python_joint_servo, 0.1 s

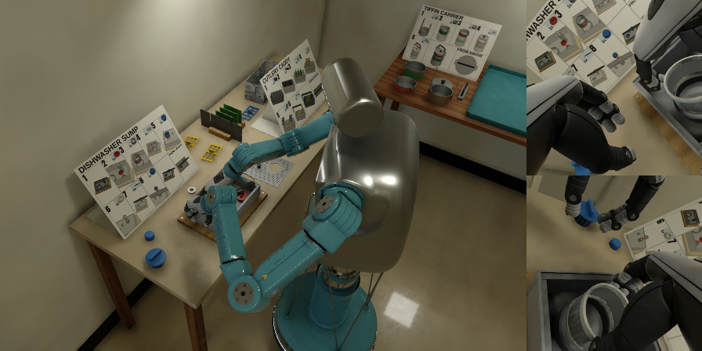R joints 48 6 -56 101 19 -86 34, 474 47 93, 0 0 -100, 87 49 -1, 65, tips 15 2 125, 24 83 125, 6 83 126. L joints 48 41 -45 121 37 -84 39, 484 163 133, 0 1 -100, -95 30 1, 30, tips 15 -24 124, 24 -69 125, 7 -69 125. Torso joints 307. Base. Camera 82 958 1241, 17 -68 -71, -96 -28 4
right.servo_j([0.836, 0.107, -0.981, 1.765, 0.330, -1.496, 0.589])
right.gripper.move(0.065)
right.move_thumb(0.015, 0.002, 0.125)
right.move_index(0.024, 0.083, 0.125)
right.move_middle(0.006, 0.083, 0.126)
left.servo_j([0.829, 0.713, -0.792, 2.116, 0.651, -1.475, 0.672])
left.gripper.move(0.030)
left.move_thumb(0.015, -0.024, 0.124)
left.move_index(0.024, -0.069, 0.125)
left.move_middle(0.007, -0.069, 0.125)
torso.move(0.307)
base.move(0.000, 0.000, 0.000)

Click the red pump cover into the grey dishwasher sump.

right.servo_j([0.831, 0.112, -0.981, 1.765, 0.328, -1.487, 0.588])
right.gripper.move(0.050)
right.move_thumb(0.015, 0.015, 0.126)
right.move_index(0.023, 0.077, 0.125)
right.move_middle(0.006, 0.077, 0.125)
left.move_index(0.023, -0.069, 0.125)
